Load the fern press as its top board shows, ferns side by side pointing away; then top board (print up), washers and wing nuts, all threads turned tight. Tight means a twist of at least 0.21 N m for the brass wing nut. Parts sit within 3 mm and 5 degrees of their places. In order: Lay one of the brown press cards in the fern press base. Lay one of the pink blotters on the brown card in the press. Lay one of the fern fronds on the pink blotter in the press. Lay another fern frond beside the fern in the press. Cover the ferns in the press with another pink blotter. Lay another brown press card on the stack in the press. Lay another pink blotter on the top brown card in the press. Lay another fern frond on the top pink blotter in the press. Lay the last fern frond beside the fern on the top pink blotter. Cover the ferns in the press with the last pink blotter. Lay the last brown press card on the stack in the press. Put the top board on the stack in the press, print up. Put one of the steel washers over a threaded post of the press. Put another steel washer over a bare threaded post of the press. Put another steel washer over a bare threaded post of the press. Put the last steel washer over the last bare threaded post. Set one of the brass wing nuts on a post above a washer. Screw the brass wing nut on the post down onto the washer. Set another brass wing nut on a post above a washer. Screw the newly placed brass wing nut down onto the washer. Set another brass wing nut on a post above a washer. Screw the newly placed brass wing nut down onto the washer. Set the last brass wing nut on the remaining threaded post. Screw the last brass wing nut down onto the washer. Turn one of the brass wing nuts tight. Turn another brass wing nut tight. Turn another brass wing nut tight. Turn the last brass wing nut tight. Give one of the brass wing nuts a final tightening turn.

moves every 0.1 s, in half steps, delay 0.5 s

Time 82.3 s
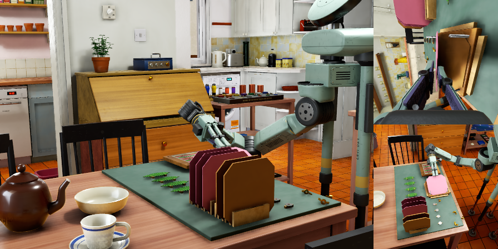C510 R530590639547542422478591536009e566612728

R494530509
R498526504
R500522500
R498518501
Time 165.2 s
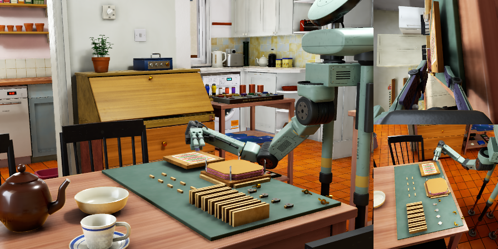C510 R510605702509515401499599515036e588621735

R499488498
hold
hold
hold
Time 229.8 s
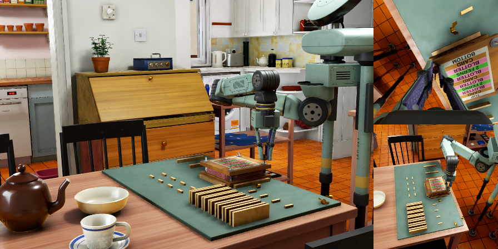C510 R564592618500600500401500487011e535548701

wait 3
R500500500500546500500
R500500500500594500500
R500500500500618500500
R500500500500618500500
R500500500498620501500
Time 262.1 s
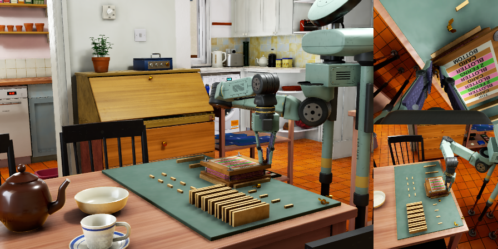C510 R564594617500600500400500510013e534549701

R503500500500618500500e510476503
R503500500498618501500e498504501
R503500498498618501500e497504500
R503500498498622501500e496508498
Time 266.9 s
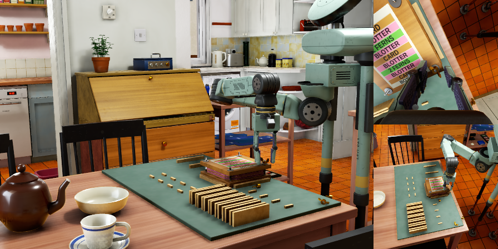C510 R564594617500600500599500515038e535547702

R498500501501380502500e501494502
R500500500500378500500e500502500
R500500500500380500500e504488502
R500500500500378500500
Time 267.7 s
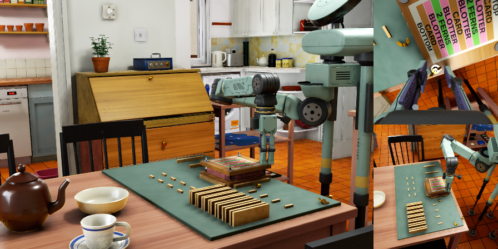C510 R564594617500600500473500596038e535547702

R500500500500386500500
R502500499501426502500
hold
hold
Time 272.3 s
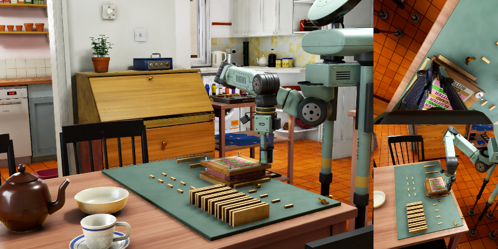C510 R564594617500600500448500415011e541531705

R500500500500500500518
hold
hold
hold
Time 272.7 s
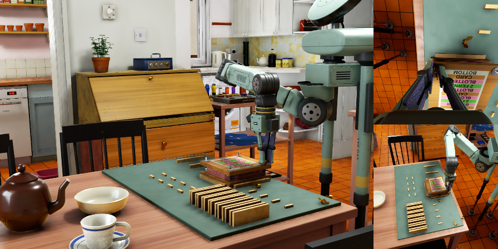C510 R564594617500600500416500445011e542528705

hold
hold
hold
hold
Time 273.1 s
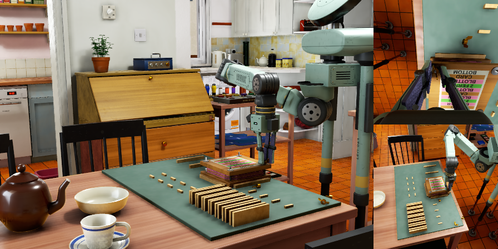C510 R564594617500600500416500446023e542528705

R500484500
R502470499500496500500
R507468485498478501500e492504486
R515478470497456500497
R523488449496430501497
R531494437494412502500
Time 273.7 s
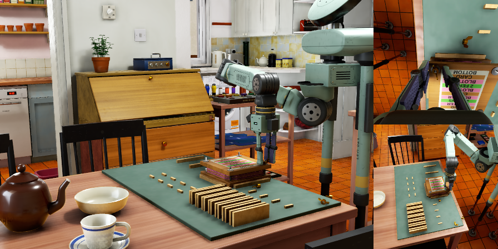C510 R564594617500600500416500445029e542528705

R535498429492402503500e466536416
R534500430493400505500e470536416
R535500431493400505500e476536414
R535498431493402505496e483532417
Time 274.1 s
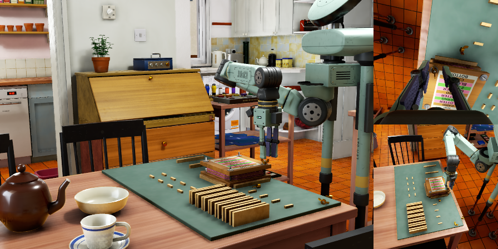C510 R566589613501600499429499430028e541529702

R535500431492402506500e488530420
R535500431491402509500e493528420
R535500431491402509500e498526421
R537498430491400511497e502526420
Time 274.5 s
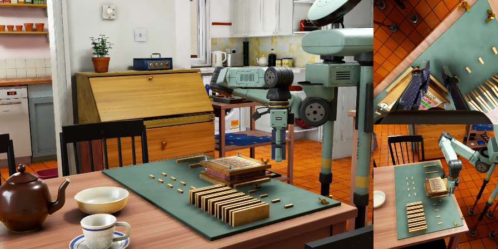C510 R572588601501600495482495402026e534535686

R533498433491402511500
R533498433491404511500
R533504435492408513500
R532510438492416513500
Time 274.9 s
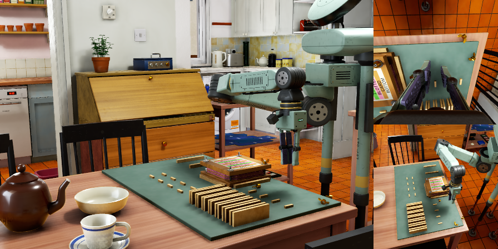C510 R580588585501600490557491418023e532541669

R525528453494438509500
R517548466495462506500
R510566476497482502500
R507570483
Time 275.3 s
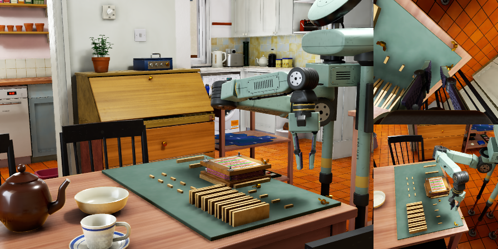C510 R587588571502599486596494474019e533545653

R504546492
Re499516498
hold
hold
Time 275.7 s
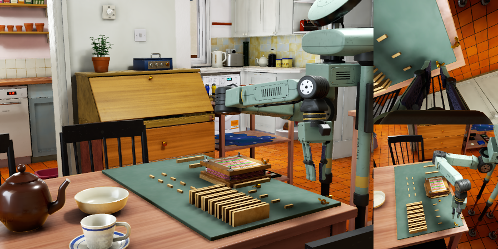C510 R592595562502599483599500513020e536549643

hold
hold
hold
hold
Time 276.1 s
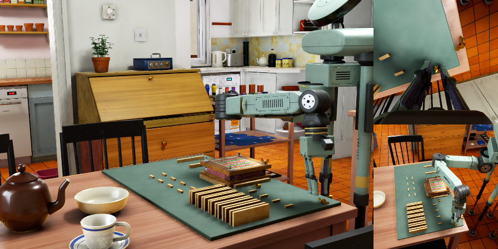C510 R593603560503599483599500514019e536554641

hold
R500506500
R500512500
R502516499500502500500
R502516499
R500514500
R498514501
R500510500
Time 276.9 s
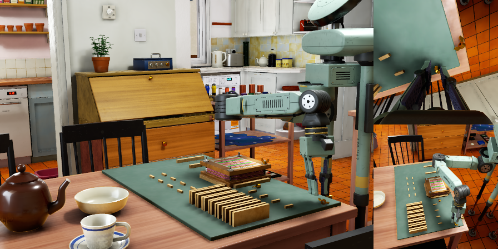C510 R593604560503599483599500514020e535555641

R500508500
R500504500
hold
hold
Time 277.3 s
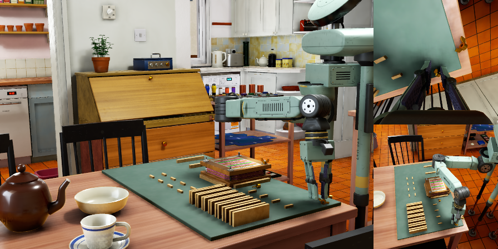C510 R593607560503598483599500513020e535556641

R500500500500500500488
hold
hold
hold
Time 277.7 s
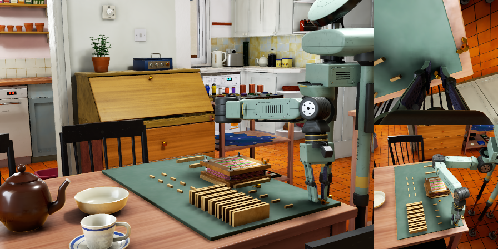C510 R593608560502599483599500513020e535557641

hold
hold
R500500500500500500497
hold
hold
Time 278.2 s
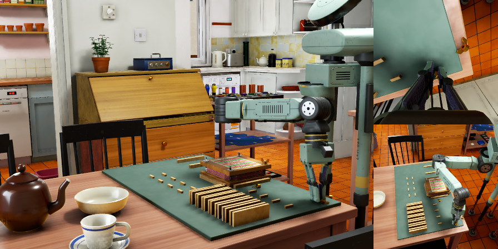C510 R593608560502599483599500513009e535557641

hold
hold
R500472500500502500500
R496446505499506498500
R483436524493526493500
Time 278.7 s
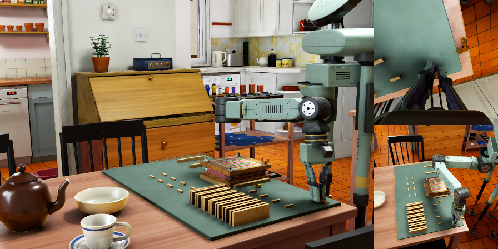C510 R593608560502599483599500513008e535557641

R465448544487550485500
R447456567482576474500e468516625
R437464581480592465500e472538652
R433466586480596458500
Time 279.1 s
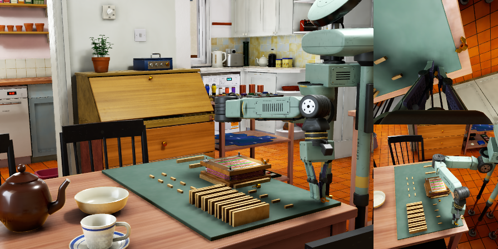C510 R593605560502598483599500512008e535556641

R432468587481596452500
R431470590484594445500
R431474590484590443500
R428480589484586438500
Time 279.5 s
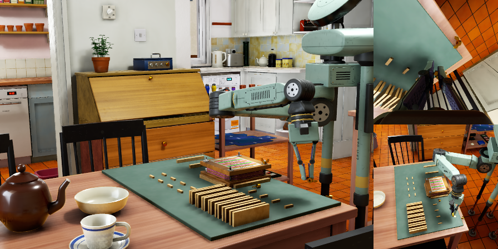C510 R585594571506596471595486473008e531554656

R430486588484580435500e577600641
R430494588483574431500
R430500591484568428500
R426506593485564423500
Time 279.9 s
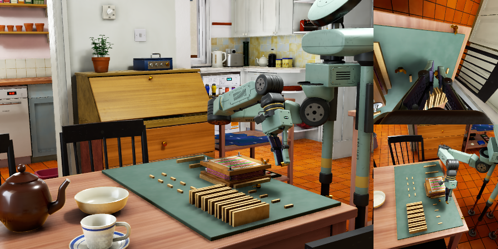C510 R571587589513587453548453426008e531565691

R425510594484560418500
R425512594485554415500
R428514592486546417500
R437514581489536425500e566548514
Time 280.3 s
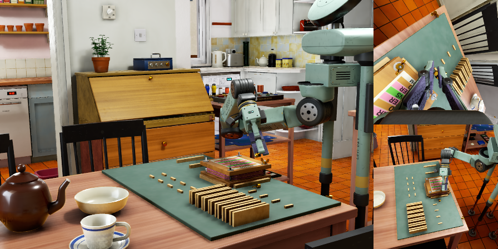C510 R557585607518573434478438425008e546585721

R452516563492526440500
R471516535496514463500
R489516512498506487500
R498510501
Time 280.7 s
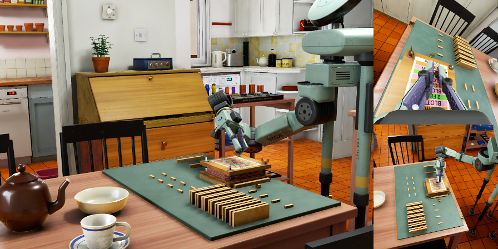C510 R542587626524551418421461452008e568604736

R500504500501500502500
hold
hold
R499506498
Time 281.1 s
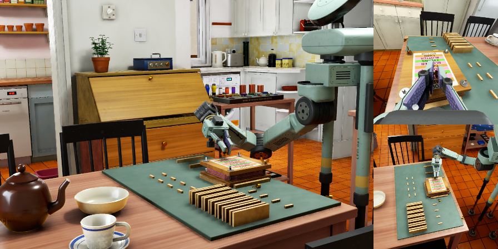C510 R533590637527537411406491468008e579611739

R500510500
R500512500
R500510500500500500509
hold
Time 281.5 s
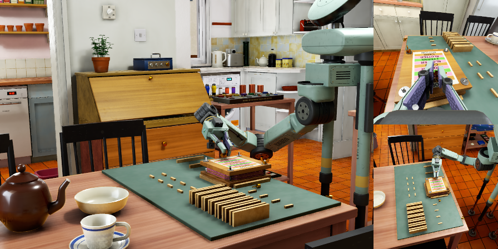C510 R533591637527537411406491468008e580612738

R500502500
hold
R502500499500500500506
R502498499
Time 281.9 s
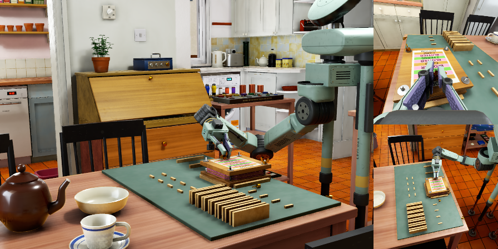C510 R533592637527538411406491468008e580613738

R500494500500500500508
R500492500
R500488500503500500500
R500482500515498504500
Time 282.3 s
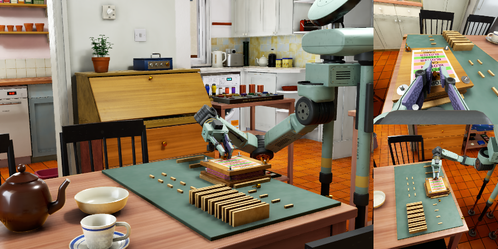C510 R533593637526537411406491468018e581613738

R500474500526496513500
R500476500531488530500
R500484497529478545500
R498494497529464558500
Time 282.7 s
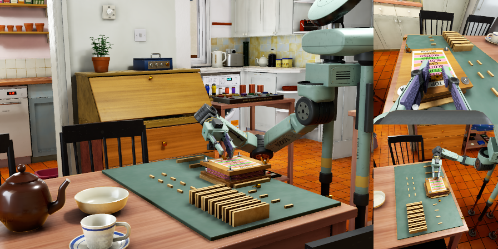C510 R533592637526537411406491468028e580613738

R498498494527450566500
R498500494526442565500
R498500494528438561500e443442471
R499500496530434557500
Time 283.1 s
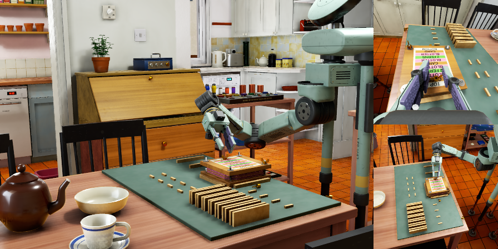C510 R533587637524556421409484461028e573601742

R499500496532428553500
R499500496532428546500e455408468
R498500494533424540500e464384474
R498498497536422534500e474368470
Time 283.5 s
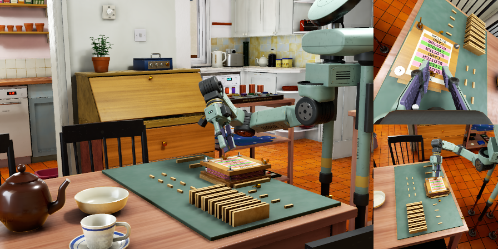C510 R533587636518579441443460429028e562586740

R498498497537422528500e478372459
R498500497534432520500e487386458
R500502497526446513500e491420462
R500508500515470507500
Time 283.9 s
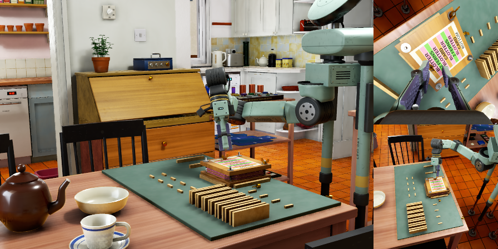C510 R532587635510594468500468405028e551572732

R500510500
R500508500500498500500
hold
hold
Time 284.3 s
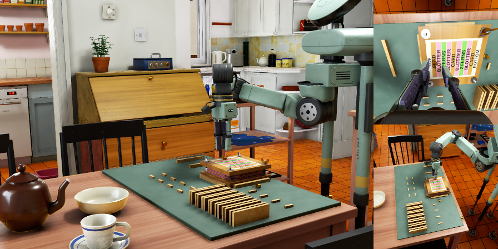C510 R532586634501600496552495414028e547546725

hold
R500508500500494500500
R501518502500490500500
R501522502500490500500
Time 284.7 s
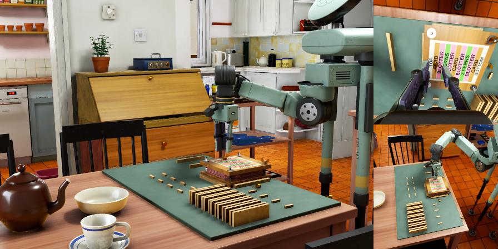C510 R532588634500600500560500420028e546542722

R501520502500494500500
R500518500500496500500
R500518500
R500514500
R500508500
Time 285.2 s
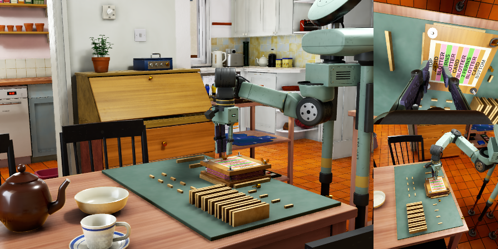C510 R532590634500600500563500422028e546544722

R500504500
hold
hold
R500500500500500500472
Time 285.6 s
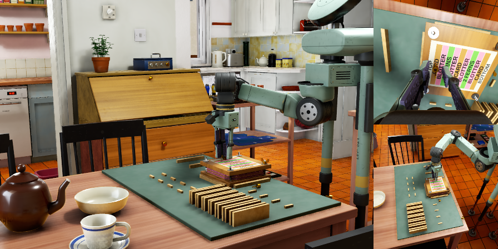C510 R532594634500600500565500424028e545546723

hold
hold
hold
hold
hold
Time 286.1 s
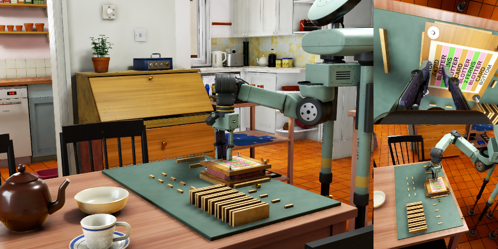C510 R532595634500600500565500424028e545546723

hold
hold
hold
hold
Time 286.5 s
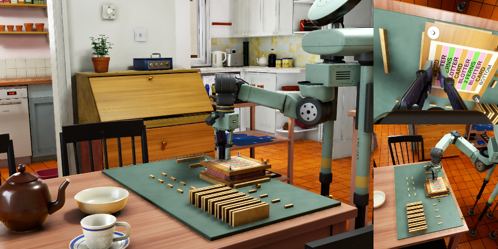C510 R532595634500600500565500424012e545546723

R496478498500498500500
R489458495500492500500
R487456495500472500500e502466489
R487470495500450500500e505464489
